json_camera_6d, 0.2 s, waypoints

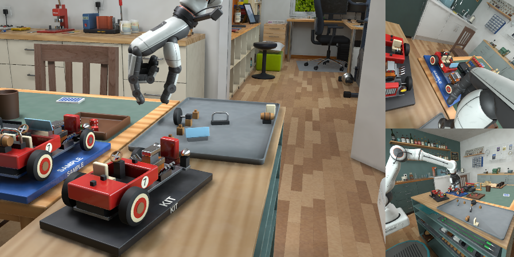R -98 -79 1036, -5 96 29, -96 4 -29, 21, tips 21 37 177, 21 96 178, 9 62 106, -14 57 94, -31 55 85. Base. Camera 1137, 1 -95 -30
{"arm": {"position": [-0.098, -0.079, 1.036], "rotation": [0.292, 0.294, -0.910, -0.955, 0.042, -0.293], "gripper": 0.021, "thumb": [0.021, 0.037, 0.177], "index": [0.021, 0.096, 0.178], "middle": [0.009, 0.062, 0.106], "ring": [-0.014, 0.057, 0.094], "little": [-0.031, 0.055, 0.085]}, "base": [0.000, 0.000, 0.000]}

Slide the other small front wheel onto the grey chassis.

{"arm": {"position": [-0.087, -0.090, 1.089], "rotation": [0.173, 0.310, -0.935, -0.984, 0.014, -0.178], "gripper": 0.021, "thumb": [0.021, 0.037, 0.177], "index": [0.021, 0.097, 0.178], "middle": [0.009, 0.062, 0.106], "ring": [-0.014, 0.057, 0.094], "little": [-0.030, 0.055, 0.084]}, "base": [0.000, 0.000, 0.000]}
